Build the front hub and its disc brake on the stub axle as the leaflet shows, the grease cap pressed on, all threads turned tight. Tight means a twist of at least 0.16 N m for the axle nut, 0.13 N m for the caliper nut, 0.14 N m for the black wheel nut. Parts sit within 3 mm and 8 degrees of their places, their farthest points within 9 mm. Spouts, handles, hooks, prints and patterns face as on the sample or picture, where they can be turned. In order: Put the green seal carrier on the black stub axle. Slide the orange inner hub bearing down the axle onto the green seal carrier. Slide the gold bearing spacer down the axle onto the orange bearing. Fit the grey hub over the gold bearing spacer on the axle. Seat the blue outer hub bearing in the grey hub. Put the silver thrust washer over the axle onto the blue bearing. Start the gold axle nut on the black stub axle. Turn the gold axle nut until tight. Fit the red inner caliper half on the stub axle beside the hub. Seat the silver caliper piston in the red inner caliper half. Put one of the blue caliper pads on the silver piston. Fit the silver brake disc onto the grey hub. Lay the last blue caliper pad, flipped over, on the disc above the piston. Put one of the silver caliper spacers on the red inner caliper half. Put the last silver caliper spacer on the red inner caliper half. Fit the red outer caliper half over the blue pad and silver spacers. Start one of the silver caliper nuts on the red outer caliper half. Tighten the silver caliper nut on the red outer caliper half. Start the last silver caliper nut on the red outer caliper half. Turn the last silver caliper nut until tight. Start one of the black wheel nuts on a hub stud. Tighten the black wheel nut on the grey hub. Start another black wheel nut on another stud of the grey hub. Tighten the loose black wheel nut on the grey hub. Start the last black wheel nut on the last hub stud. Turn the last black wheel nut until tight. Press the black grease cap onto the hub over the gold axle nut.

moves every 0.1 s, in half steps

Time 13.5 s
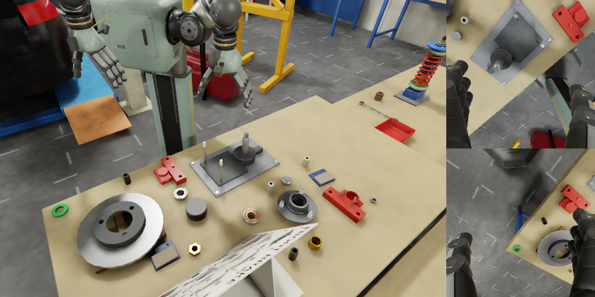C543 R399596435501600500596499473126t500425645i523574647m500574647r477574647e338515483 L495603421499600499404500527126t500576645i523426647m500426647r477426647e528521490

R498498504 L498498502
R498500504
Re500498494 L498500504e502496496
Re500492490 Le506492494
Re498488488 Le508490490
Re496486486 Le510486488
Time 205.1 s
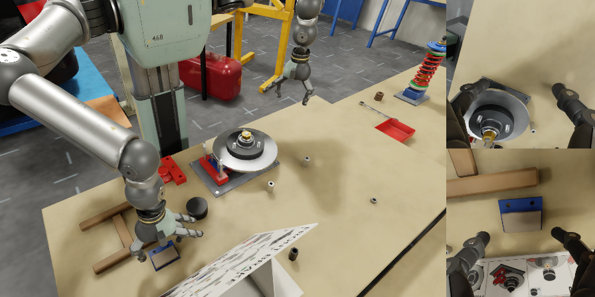C543 R457663331500600500585500553081t500449645i523603629m500548647r477601631e396558359 L559630464500600500586500448083t500551645i523399631m500451647r477397629e579542531

R500504502
R500512502
R500522500502498500500
R502528500
R502530500
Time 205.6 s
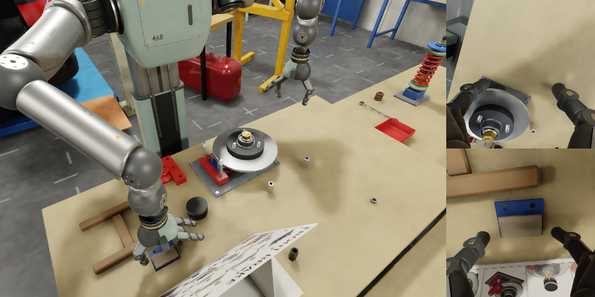C543 R458668331500600501585499553081t500449645i523603629m500548647r477601631e398561360 L559630464500600500586500448083t500551645i523398629m500451647r477397629e579542531

R500528502e520512500
R498522502
R498516502
R498512502
hold
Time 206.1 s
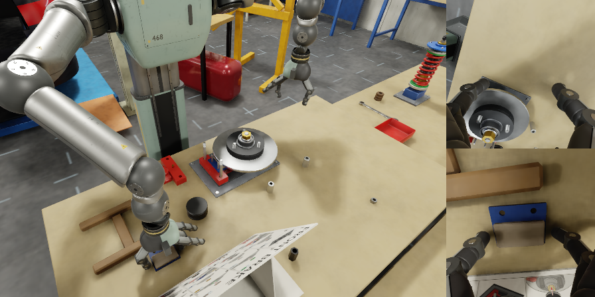C543 R458673331500600501585500553081t500449645i523603629m500548647r477601631e401563360 L559630464500600500586500448083t500551645i523398629m500451647r477397629e579542531

R498500500
Rt500501500m500498500r500502498
Rt500505500m500495499
Rt500508495m500491494
Rt500511490m500489489r500502498
Rt500509490m500493491
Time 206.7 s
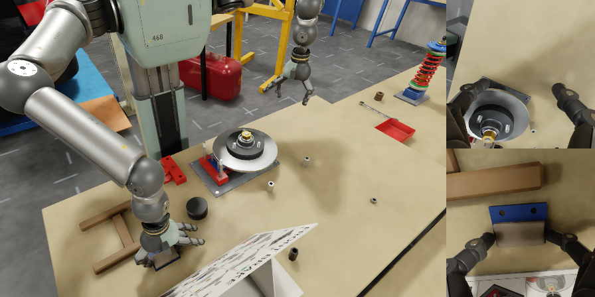C543 R458673331500600500585500553061t500459639i523603629m500537639r477600631e401564360 L559630464500600500586500448083t500551645i523398629m500451647r477397629e579542531

Rm500499498
Rt500503501i500499501m500497502r500502498
Rt500504502i500496503m500493500r500500499
Ri500495504r500499501
Rt500502501i500495504
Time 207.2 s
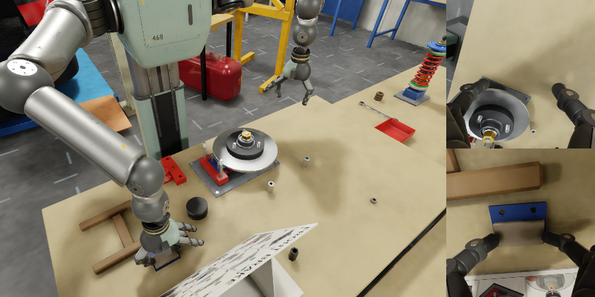C543 R458673331500600500585500553052t500464637i523599632m500534638r477597634e401563360 L559630464500600500586500448083t500551645i523398629m500451647r477397629e579542531

Rt500502500m500494498r500500499
R498498502t500503499i500496503m500493497r500499500
R498492502500500500500t500504498i500496503m500492496r500498501
R498486500t500505498i500496503m500491496r500494504
R500478502t500506497i500496503m500491496r500495504
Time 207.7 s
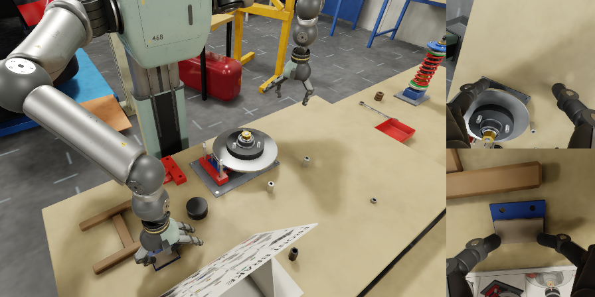C543 R458671331500600500585500553042t500467636i523593636m500526634r477594636e400563360 L559630464500600500585500448083t500551645i523398629m500451647r477397629e579542531

R506468508500504500500t500505497i500495503m500495497r500495504
R518460514500510500500t500499497i500509493m500505497r500509493
R516472512t500496497i500510493m500509499r500511492
hold
R500500502t500497498i500504497
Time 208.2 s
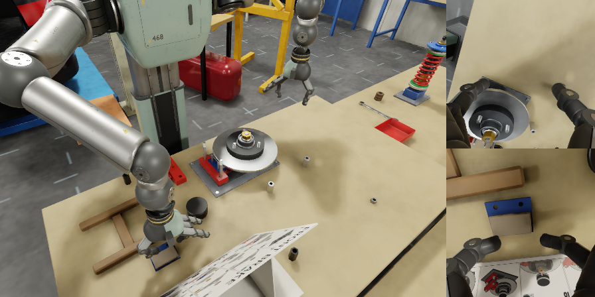C543 R461665333500600500587500550047t500466631i523601630m500531632r477602630e401560360 L559630464500600500586500448083t500551645i523398629m500451647r477397629e579542531

hold
Ri500501499
R498498502500496500500t500502499m500498499
R496498500500482500500t500502500m500497499
R496500500502464498500t500499500m500500499
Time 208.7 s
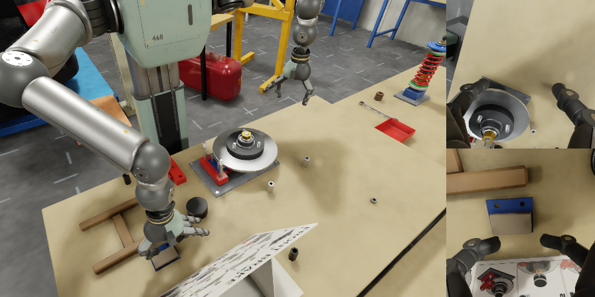C543 R461665333500600501582500558046t500467630i523601630m500531631r477602629e401560360 L559630464500600500586500448083t500551645i523398629m500451647r477397629e579542531

R494500498502446498500t500501499m500499499
R492500498502434498500t500505498i500499500m500493497r500497502
R492500498504430498500t500501500i500501499m500499500r500500499
R492502498504430498500t500501500i500503497r500501499
R494500496504430498500t500499500i500503498e518486500
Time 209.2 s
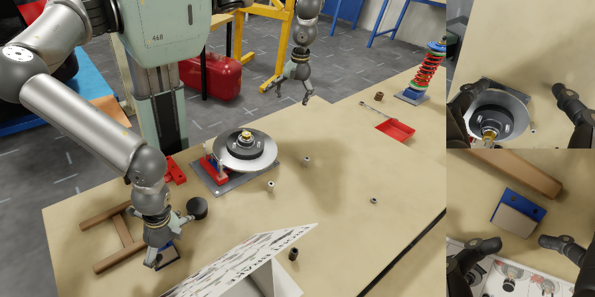C543 R460666332500600503533497594043t500469629i523600632m500529630r477602629e401557360 L559630464500600500586500448083t500551645i523398629m500451647r477397629e579542531

R494500496504430498500i500504496
R492500498502430500500i500502498m500501500
R494502498502430500500e518500500
R494500498504428500500
R492502498504432500500e514506502
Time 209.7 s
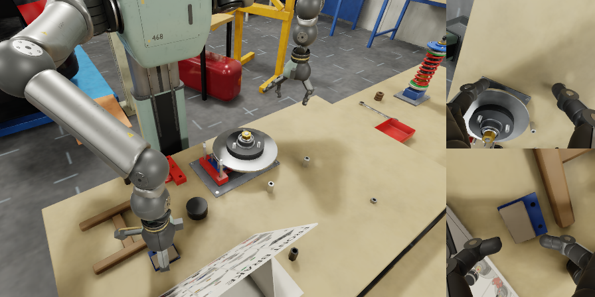C543 R458666331497600505467494594044t500468629i523602629m500530631r477603629e405554360 L559630464500600500586500448083t500551645i523398629m500451647r477397629e579542531

R494500498502446498500e506506502
R496500500502464500500
R498498500502482500500
hold
hold
hold
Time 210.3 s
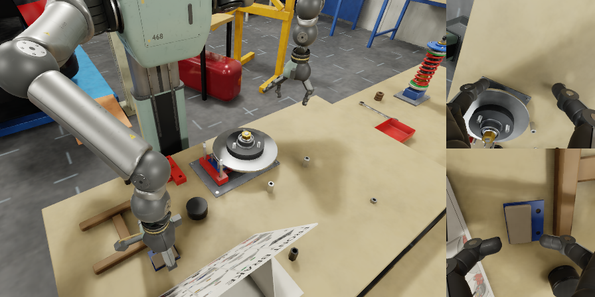C543 R458667331496600506446493584044t500468629i523602629m500530631r477603629e406555360 L559630464500600500586500448083t500551645i523398629m500451647r477397629e579542531

R498506500
R498516500
R500526502
R500530502
R498530502498500500500
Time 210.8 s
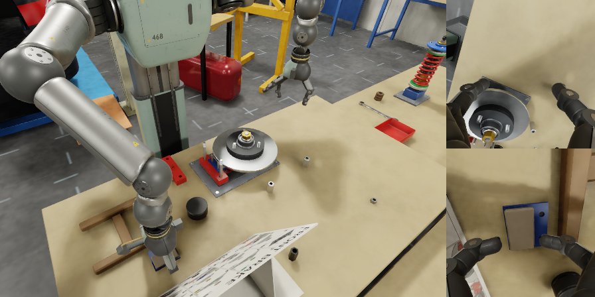C543 R458672331496600506447493584044t500468629i523602629m500530631r477603629e408558360 L559630464500600500586500448083t500551645i523398629m500451647r477397629e579542531

R498524502t500503500m500498500
R498520502t500507500m500495500
R498514500t500510500m500492500
R496508502t500512500m500490500
Rt500499499m500498499r500499501
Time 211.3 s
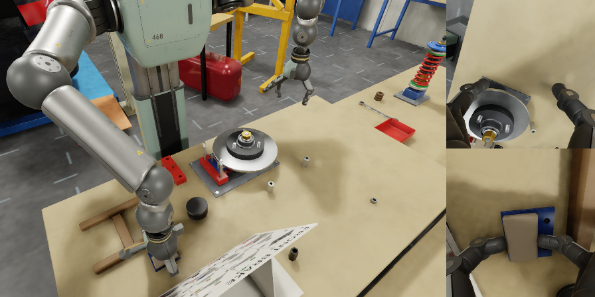C543 R458677331496600505447494584035t500474630i523602629m500527631r477603629e409561361 L559630464500600500586500448083t500551645i523398629m500451647r477397629e579542531

Rt500500498i500496503m500494497r500496504
Rt500501497i500494505m500493496r500494505
Rt500504498i500494505m500491497r500494505
R498500500t500505499i500494505r500494505
Rt500506499i500494505m500491498r500494505
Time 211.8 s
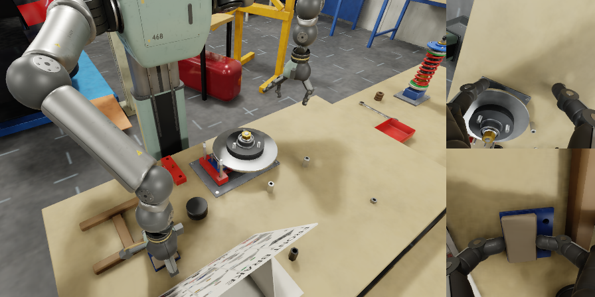C543 R458677331496600505447494584035t500473628i523596635m500525629r477597634e409561361 L559630464500600500586500448083t500551645i523398629m500451647r477397629e579542531

Rt500507498i500493505m500490497r500494505
R498496500i500493504r500494505
R498492500i500494504r500494504
R498486500i500493504
R498482502i500493504
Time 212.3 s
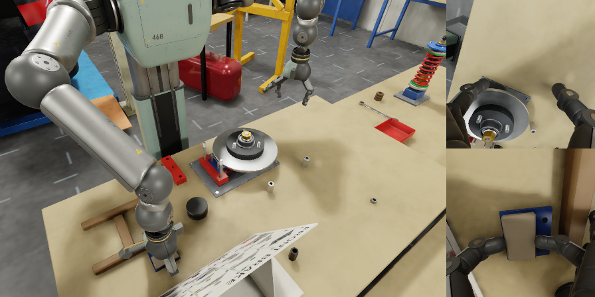C543 R458676331496600506447493584033t500473629i523588640m500524630r477590640e409561360 L559630464500600500586500448083t500551645i523398629m500451647r477397629e579542531

R498474502
R500468500t500508496i500495503m500490496
R500468502
R498474502
hold
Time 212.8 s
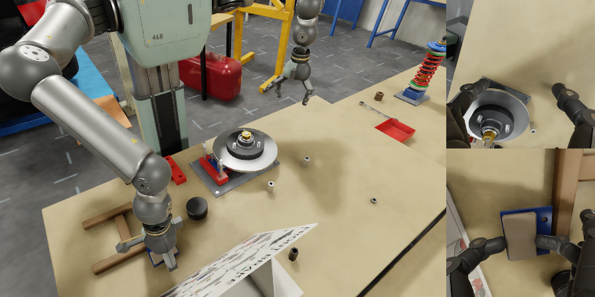C543 R458669331496600505447494584033t500473629i523581644m500524630r477585643e407556360 L559630464500600500586500448083t500551645i523398629m500451647r477397629e579542531

hold
R498498502
hold
Rt500509496i500500499m500488495 L496498500498502502500t500501500m500499500
R500492508504502498500t500510495m500486494 L490494494490508510500
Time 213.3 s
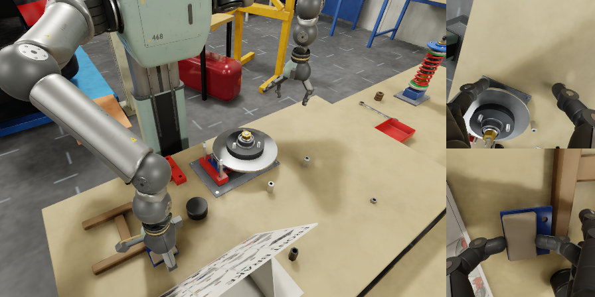C543 R458669331496600506447493584033t500474629i523580644m500525631r477585643e407556360 L559630463498600499585501447083t500552645i523398629m500451647r477397629e579542532

R504488514508504494500i500499500 L482490488481514522500
R509480528512510490500i500498501m500485494 L473488479469524537500
R513472540518514486500t500510495 L465486471459530545500
R519460554528518479500 L461484467453532549500
R524454563533522475500 L459482463449532547500
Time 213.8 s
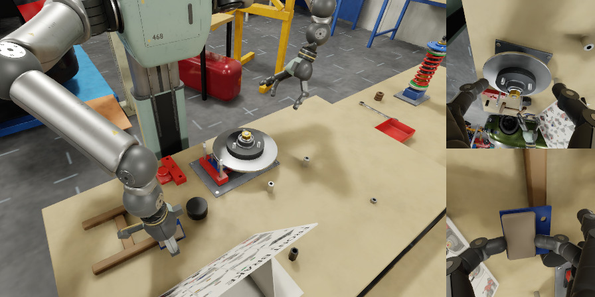C543 R463661341512597523456485588031t500475629i523578645m500524631r477585643e399556359 L551626455460587471567506426084t500552645i523398629m500450647r477397629e574552548

R528448575541524471500t500510496m500485493 L459482461445532545500
R532444585547526469500 L457484461443532543500
R534442587549528469500 L457486461439528539500
R534442589549526471500 L455486459435522538500
R534440591551526471500 L451486457433516534500
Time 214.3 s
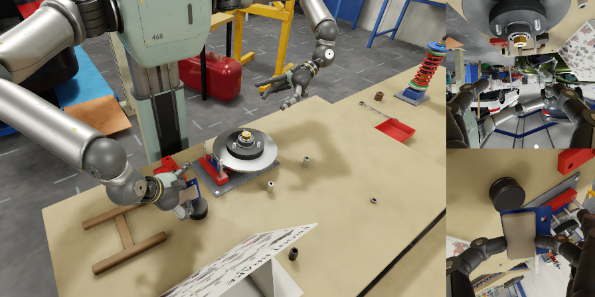C543 R473646365545572553469457585031t500475629i523578645m500524631r477585643e380562361 L539621444425542449547480414084t500552645i523398629m500450647r477397629e572556552

R534440593553524471500 L443486451433512530500
R534444591553522473500 L427488444441508525500
R534444591553522473500 L410490436452506521500
R534444591553522473500e455556529 L400492432466502515500e524548417
R534444591553520475500 L396494434478500511500
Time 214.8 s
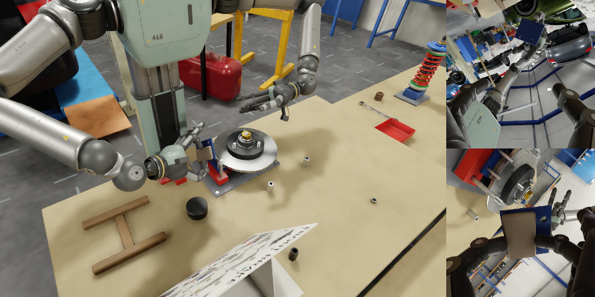C543 R483630389570528566471428562031t500475629i523578645m500524631r477585643e364576369 L519618427417504444548452427084t500552645i523397629m500450647r477397629e578563535

R532446587551516477500 L403496442488500506500
R530452579548514479500 L417498450
R526462565540510483500 L441498463
R519470552530508485500 L464500481
R513478536520506490500 L482498492
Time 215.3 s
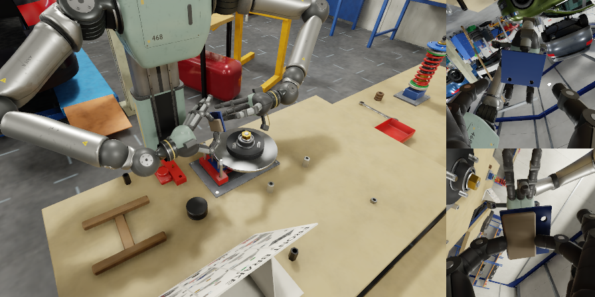C543 R490619406578493562463415537031t500475629i523578645m500524631r477585643e361590375 L503617417417500444549450428084t500552645i523397629m500450647r477397629e580570520

R507486522512504494500
hold
R500498504502500498500
R500498502
hold
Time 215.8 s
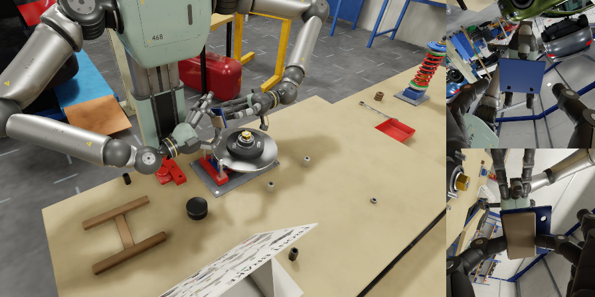C543 R491618408578489561462414534031t500475629i523578645m500524631r477585643e361593377 L502617417417500444549450428084t500552645i523397629m500450647r477397629e580570520

hold
hold
hold
L500500504
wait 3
L488498494500498500500
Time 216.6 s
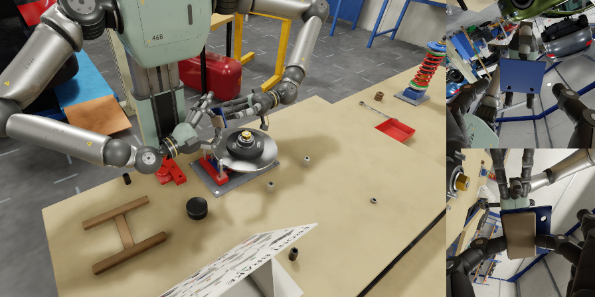C543 R491618408578489561462414534031t500475629i523578645m500524631r477585643e361593377 L503617417417500444549450428084t500552645i523397629m500450647r477397629e580570520

L476498487500496500500
L468498483500494500500
L468496483t500498500m500502500
L474496485500498498500t500494500m500505500e501502474
L480498488t500491500m500508500e499502474
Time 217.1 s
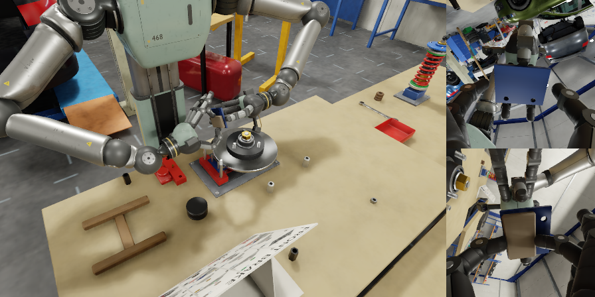C543 R491618408578489561462414534031t500475629i523578645m500524631r477585643e361593377 L496617412419500441551450430081t500550645i523397629m500452647r477397629e580572514

Lt500489500m500510500
L496498500t500498500i500501501m500505500r500501501
Lt500494500i500505504m500512499r500504503
Lt500488499i500506505m500521497r500506505
Lt500486499i500506505m500521497r500506505
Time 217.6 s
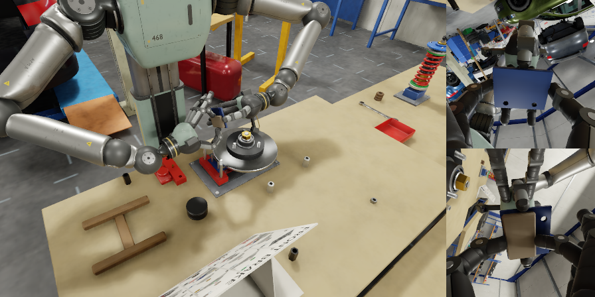C543 R491618408578489561462414534031t500475629i523578645m500524631r477585643e361593377 L495617411419501441551450430067t500544645i523402633m500460647r477402633e580573513

Lt500482498i500506505m500524496r500506505
Li500506505m500525495r500506505
Li500507505r500507505
Li500507504r500506504
Li500506504
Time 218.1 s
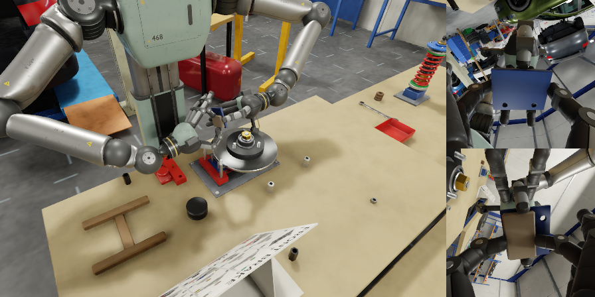C543 R491618408578489561462414534031t500475629i523578645m500524631r477585643e361593377 L494617411419501441551450430064t500543645i523412640m500461646r477411640e580573513

Rt500507497m500488494r500503498 Li500506504m500523496r500504502
Rt500502499m500496498r500501499 Li500506503r500504502
Rt500499500m500501500r500501500 Li500502501r500504502
Li500501500r500505502
Rt500499500m500502500r500502499 Li500502501r500505502
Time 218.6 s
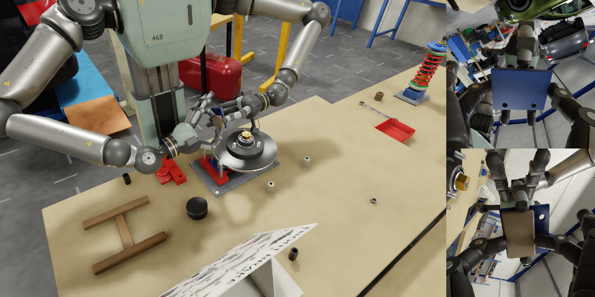C543 R491618408578489561462414534032t500474629i523578645m500524631r477584643e361593377 L495617411419501441551450430064t500543645i523417643m500461646r477418643e580573513

R498500502t500498500m500502500 L498498502r500505502
Rt500496500i500503499m500504500r500502499
Rt500493500i500510495m500507500r500507495
Ri500514492
Ri500517489m500504499r500511492
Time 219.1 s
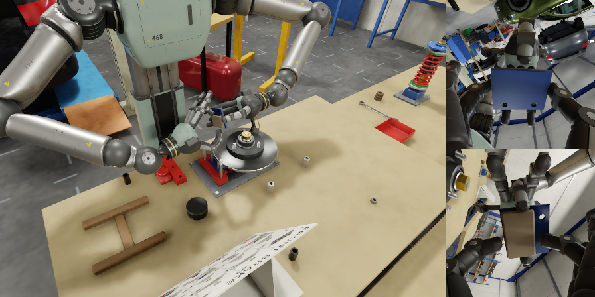C543 R491618408578489561462414534045t500468629i523589640m500531631r477588640e361593377 L495617411419501441551450430064t500543645i523419644m500461646r477421644e580573513

Rt500498500i500513491
Ri500510492r500507495
Ri500506495r500508493
Rr500504496
R498498500i500502498r500504497
Rr500504496
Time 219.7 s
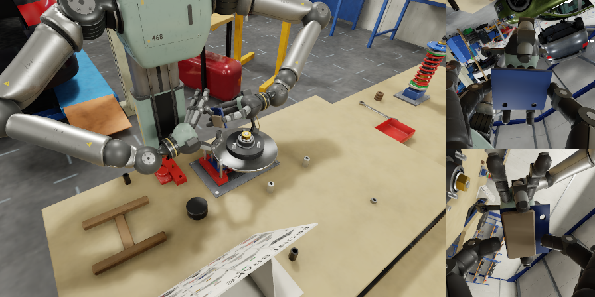C543 R491618408578489561462414534047t500467629i523602630m500532630r477597634e361593377 L495617411419501441551450430064t500543645i523419644m500461646r477421644e580573513

Ri500501499r500507494
Rr500504496
R496500502r500504496
R488500496
R478500487r500501499 L500498502
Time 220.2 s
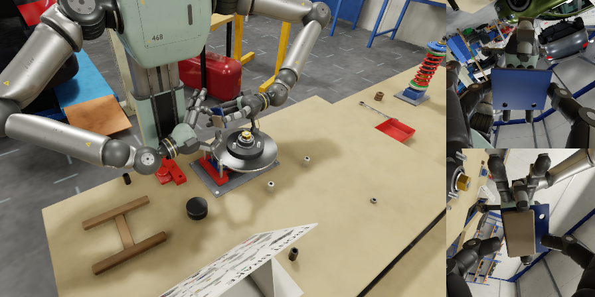C543 R490618407578489561462414534047t500467629i523603629m500532630r477602629e360592377 L495617411419501441551450430064t500543645i523419644m500461646r477421644e580573513

R461504471 L504498506
R443508457 L512498512
R425508446498500502500 L523498521508502496500
R414508438494498504500 L531498525522504491500
R410510436490498508500 L520498520542510485500
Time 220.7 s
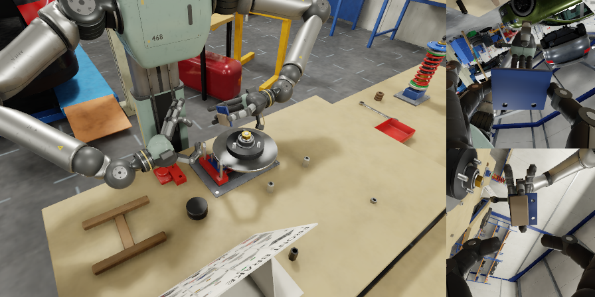C543 R473621395578492561463414536047t500467629i523603629m500532630r477602629e349584379 L499617415419507442549454426064t500543645i523419644m500461646r477421644e580568519

R408510438486496512500 L506500508559514477500
R407510438476494519500 L498500498569514468500e507424446
R409510442467492525500 L494502494571512464500
R419508456457490533500 L492502494567504458500
R431506472449488539500 L490502496561498451500e479410384
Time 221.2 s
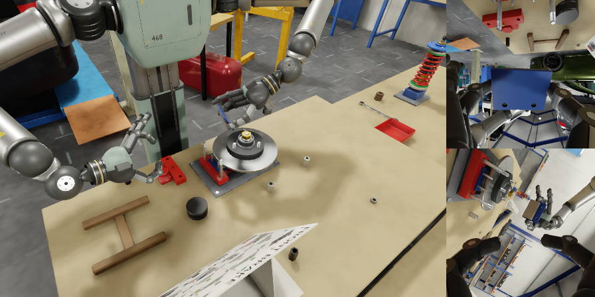C543 R450624379574523563478420555047t500467629i523603629m500532630r477602629e340568382 L499619415424557470534496406064t500543645i523419644m500461646r477421644e581550504

R438504481445484543500 L488500498551490443500e463400377
R440504485443482545500 L488502496540484435500e443398369
R444504485443480545500 L486510496532480433500e421406362
R444506485441478545500 L486522496526480431500
R446506485443478545500 L488544496519484442500
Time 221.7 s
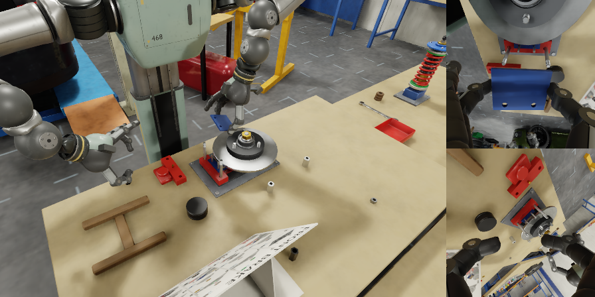C543 R433627373545577545494452587047t500467629i523603629m500532630r477602629e338559382 L496623414472596492550508414064t500543645i523419644m500461646r477421644e564525469

R450506487445478543500 L490564498513488456500
R462504491455480535500e523486477 L494564502507492474500
R474502493465484527500e524478479 L498552504504496488500e475514465
R480500496471488525500e524466481 L502546504502498492500e477524469
R478500497473490523500e524460483 L500544504502498492500e479528468
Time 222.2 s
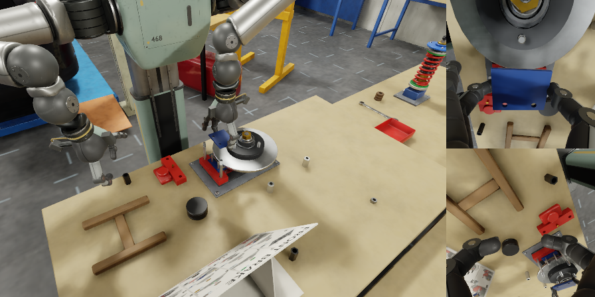C543 R422629370514598516489485598047t500467629i523603629m500532630r477602629e343553378 L495639413496600499557501418064t500543645i523419644m500461646r477421644e549528450

R476502497472490521500e524454485 L496548502
R476504497474490519500e524458487 L496554502500500498500
R486500498484494512500e520472490 L498542502500500498500
L500524502
L500508502
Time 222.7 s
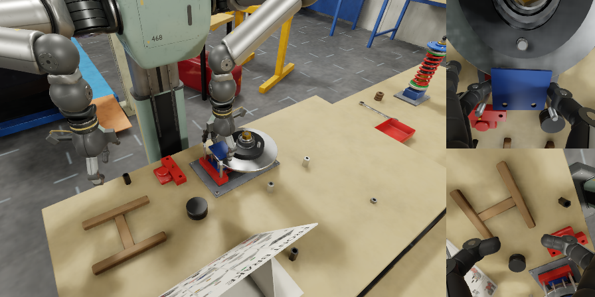C543 R417630368500600500484500599047t500467629i523603629m500532630r477602629e347545376 L495651413499600500558500419064t500543645i523419644m500461646r477421644e546535445

L500502504
hold
hold
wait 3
L502494502
hold
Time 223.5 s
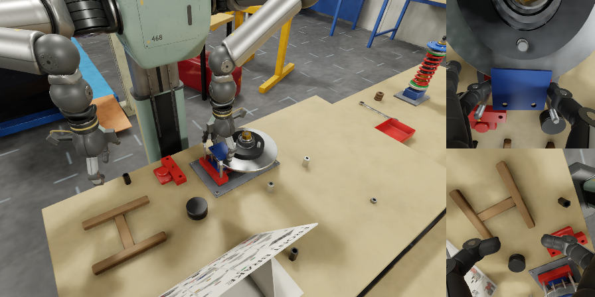C543 R417630368500600500484500599047t500467629i523603629m500532630r477602629e347545376 L495652413499600500558500419064t500543645i523419644m500461646r477421644e546536445

hold
L500498504
R500498504
L500500504
L498502504
L496504504
L496506504
